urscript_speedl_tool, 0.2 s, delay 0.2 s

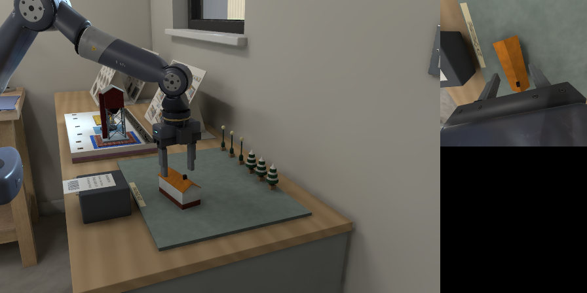R -102 361 861, 0 100 0, 81 0 58, 65. Base. Camera 452, 0 33 94, 100 -1 0

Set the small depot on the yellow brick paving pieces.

speedl(in_tool([-0.002, 0.004, 0.078, 0.00, 0.00, 0.00]), a=5)
rq_move(104)
set_base([0.000, 0.000, 0.00])
